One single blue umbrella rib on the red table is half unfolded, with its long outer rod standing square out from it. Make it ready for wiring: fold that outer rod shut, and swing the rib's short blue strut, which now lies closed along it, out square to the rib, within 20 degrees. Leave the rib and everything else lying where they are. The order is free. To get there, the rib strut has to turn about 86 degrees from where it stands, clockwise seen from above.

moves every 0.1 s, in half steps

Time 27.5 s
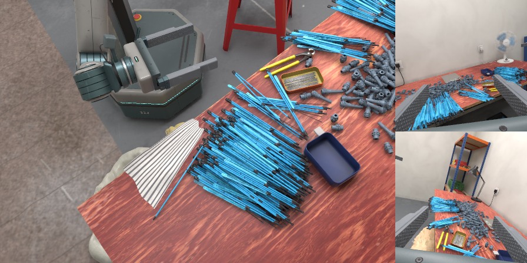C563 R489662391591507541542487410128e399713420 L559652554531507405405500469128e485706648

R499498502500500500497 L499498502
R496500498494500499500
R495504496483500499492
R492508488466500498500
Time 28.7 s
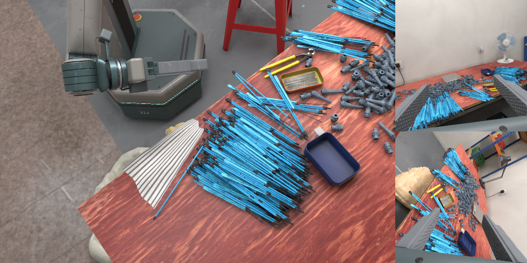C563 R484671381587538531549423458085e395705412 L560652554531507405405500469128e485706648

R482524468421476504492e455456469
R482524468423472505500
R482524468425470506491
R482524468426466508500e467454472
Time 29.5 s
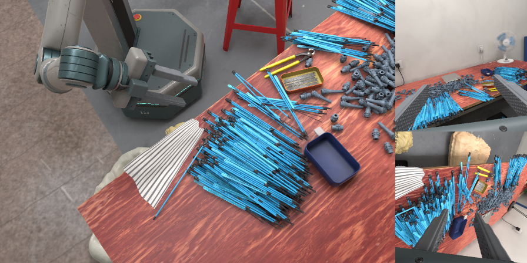C563 R478680369572567517552431551052e382690402 L559652554531507405405500469128e485706648

R480522467433454514491
R480522467436452515500
R480522467438450516492
R480522467439448519500
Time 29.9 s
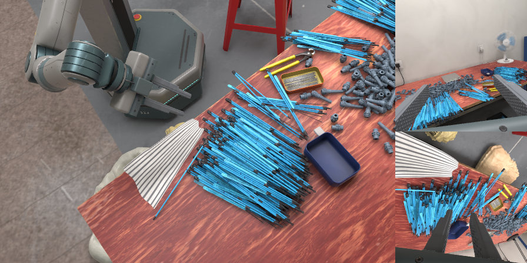C563 R475684363562578508537462585035e380684399 L559652554531507405405500469128e485706648

R480522467438446521492
R478520466440442521500
R478520466444442523491
R478518466447440525500
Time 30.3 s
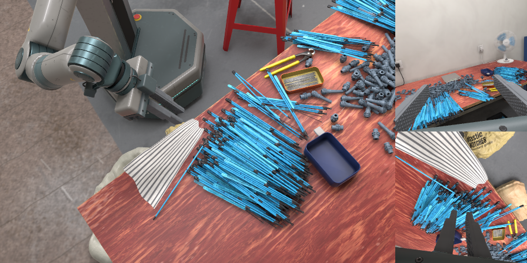C563 R472688357550587498508497600018e378677396 L559652554531507405405500469128e485706648

R478520466448438527496
R478518466450436528500
R478518466452436529500
R480518467456436531500
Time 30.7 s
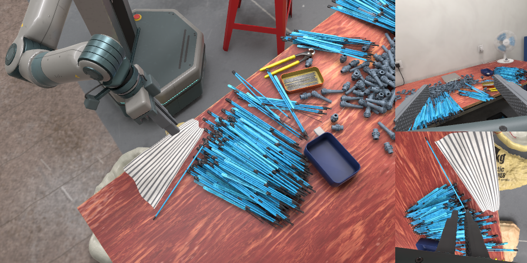C563 R468692351537592489469524592014e377671393 L559652554531507405405500469128e485706648

R479518469457434533500
R480518467458434534500e494452484
R478516466462432536500
R478516466463432538500
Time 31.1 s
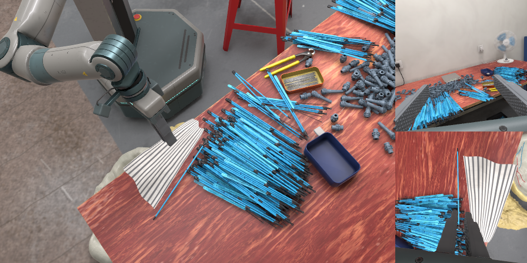C563 R465695345524595479431532565014e375663390 L559652554531507405405500469128e485706648

R478516466467432540500
R479514469469436539500e509482491
R482512472476444535500e512490492
R486508478481456529500
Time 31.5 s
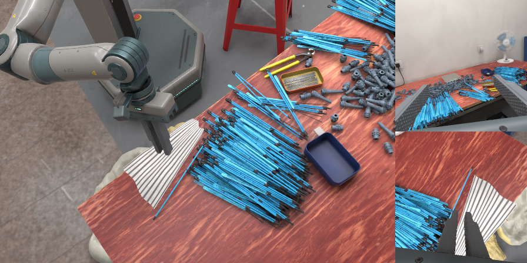C563 R462698339512594469407522529014e376658388 L559652554531507405405500469128e485706648

R488506484486466522500
R492502490492478514500
R495500496495488506500
hold
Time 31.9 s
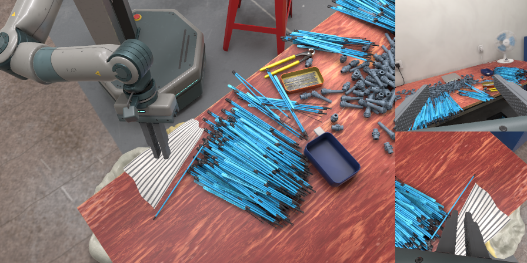C563 R460699337509594466402515516014e377657388 L559652554531507405405500469128e485706648

hold
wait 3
R498494504
hold
R497494503
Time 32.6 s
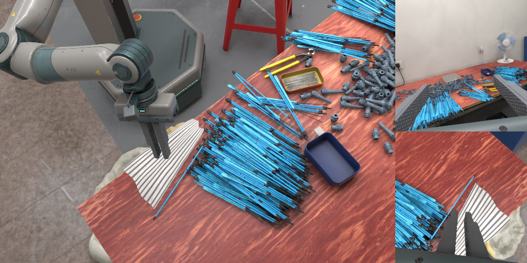C563 R460699337509593465402515516014e377657388 L559652554531507405405500469128e485706648

hold
hold
hold
R509522489500514500500
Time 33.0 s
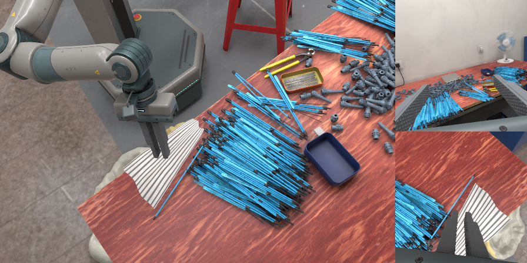C563 R460699337509593465402515516014e377657388 L559652554531507405405500469128e485706648

R520546476499530502500
R529568465499540502500
R530574463499544502500
R525574468499544502500
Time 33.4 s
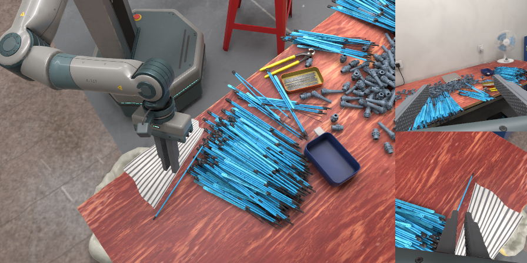C563 R465711331499594465408514538014e384654384 L560652554531507405405500469128e485706648

R520570474499544502500
R512558483498536499500
R504546491498526499500
R499532497e519484493
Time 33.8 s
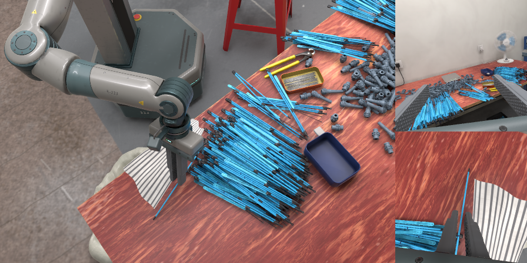C563 R467721328491593465418513556014e393649381 L559652554531507405405500469128e485706648

R497520501500506500500
R499510502
hold
hold
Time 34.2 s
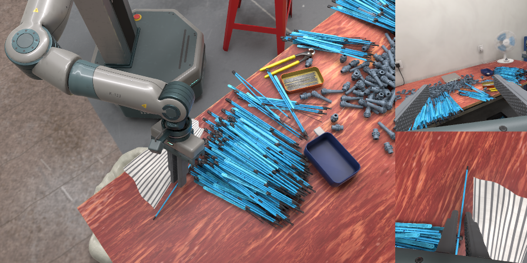C563 R467724328491593465419513557014e394648381 L559652554531507405405500469128e485706649

R499496502500500500496
hold
R499496502500500500497
hold
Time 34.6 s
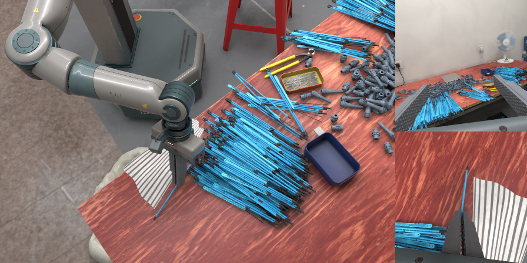C563 R467724328491593465419513557004e395648380 L559652554531507405405500469128e485706649

R499496502501500498497
hold
hold
R497498501498500499506
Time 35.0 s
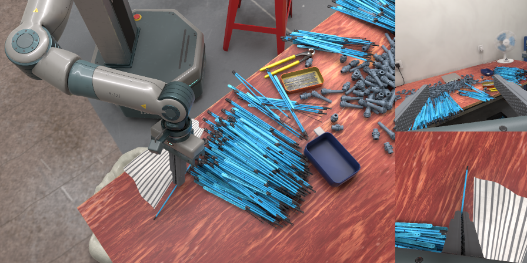C563 R468723328491594466419513557003e394648381 L559652554531507405405500469128e485706648

hold
hold
R499496502500500500500
hold
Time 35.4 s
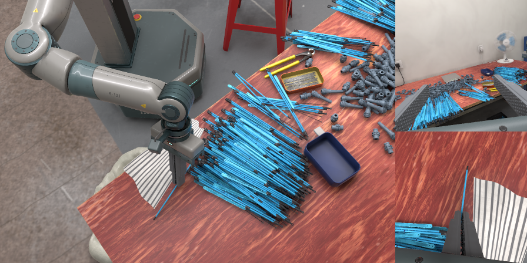C563 R467724328491593465419513557003e394648381 L559652554531507405405500469128e485706648

hold
hold
R496476500486500507500
R494456499475500513500
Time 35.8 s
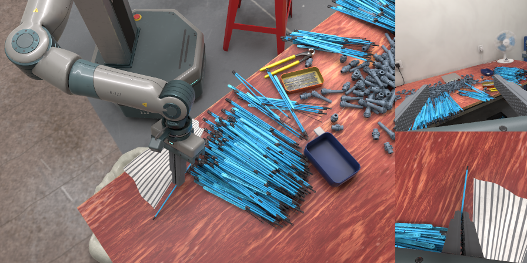C563 R467723328490593464419513557003e394648381 L559652554531507405405500469128e485706648

R491442496467500520500
R489444495468498523500
R485450489474490523500e515492496
R484460486484480521500e497506501
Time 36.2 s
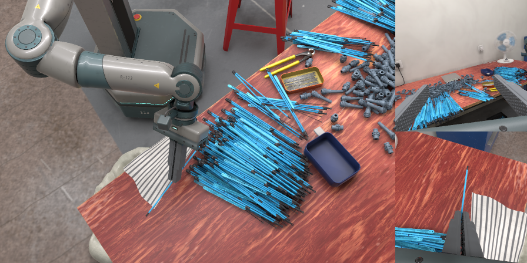C563 R466714327480583447416513553003e397644380 L560652554531507405405500469128e485706648

R492472490499470517500e489514504
R503482497511464514500
R519496502518460508500
R533504504520458505500
